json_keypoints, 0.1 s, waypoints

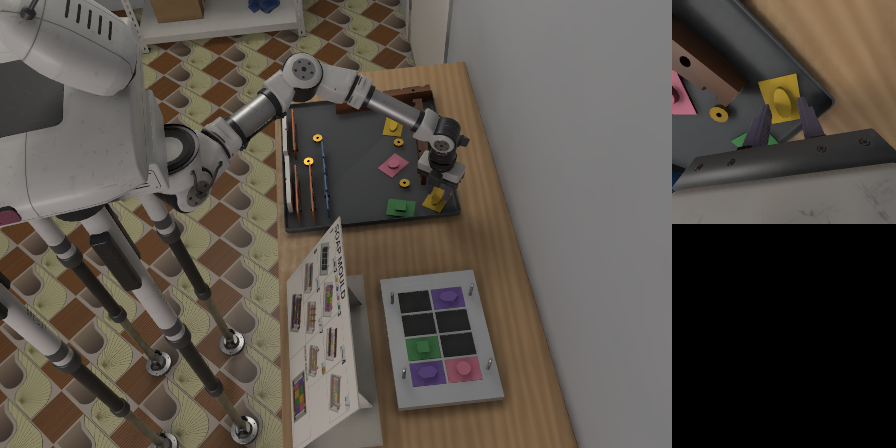R 846 54 41, 1 0 -100, 72 -69 0, 37. Base. Camera 445 -861 1336, 7 56 -82, 97 -23 -7
{"arm": {"points": [845.1, 53.8, 161.0, 825.4, 74.0, 40.9, 866.4, 34.7, 41.0]}, "base": [0.0, 0.0, 0.000]}

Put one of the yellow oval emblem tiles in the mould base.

{"arm": {"points": [843.5, 54.1, 147.3, 823.8, 74.3, 27.3, 864.8, 34.9, 27.4]}, "base": [0.0, -0.3, 0.000]}
